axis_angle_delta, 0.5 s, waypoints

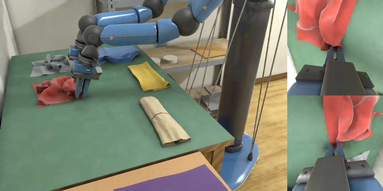R 672 -91 819, 34 0 -94, 94 0 34, 13. L 680 66 818, 34 0 -94, -94 0 -34, 13. Base. Camera 767 962 1312, -31 -81 -50, -93 36 -2

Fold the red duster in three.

right position: -1.6 -0.4 -0.4; rotation: -0.09 1.00 0.02 3.7; gripper: 1.6
left position: -1.8 0.7 -0.5; rotation: -0.01 1.00 -0.01 3.2; gripper: 1.6
base: 0.0 -0.1 0.0
